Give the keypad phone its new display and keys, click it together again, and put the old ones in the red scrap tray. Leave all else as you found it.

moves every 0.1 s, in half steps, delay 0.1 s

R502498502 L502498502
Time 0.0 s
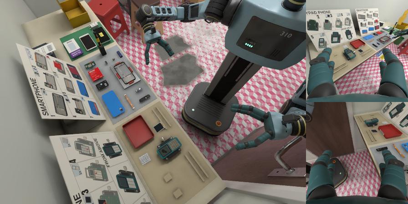C564 R502650386533552421407506464112t519434631i519566631m481566631r481434631e546647465 L565624287407534509507495600112t519566631i519434631m481434631r481566631e654663315

hold
hold
hold
L504500499
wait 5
R502496500 L502496502
R504488499e500490500 L502488502e500488500
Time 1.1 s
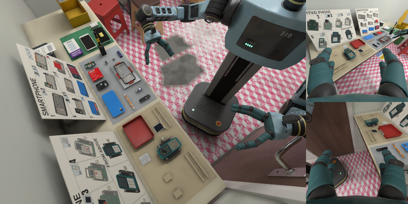C564 R502650386533552421407506464112t519434631i519566631m481566631r481434631e546647465 L565624287407534509507495600112t519566631i519434631m481434631r481566631e654663315

R504476499e500476500 L502476502e500476500
R504462499e500462500 L502462502e500462502
R502450502e498452500 L504450501e500452500
R502436502e496446501 L504438499e495444495
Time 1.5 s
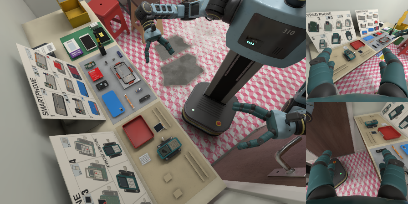C564 R502646385533552421407506464112t519434631i519566631m481566631r481434631e546644465 L565620287407534509507495600112t519566631i519434631m481434631r481566631e654660315

R502436502e496446501 L504436499e495442495
R502440500e498446500 L502440500e497444496
R502444500e500446500 L502444502e500446500
R502442500e498446500 L502442502e500444498
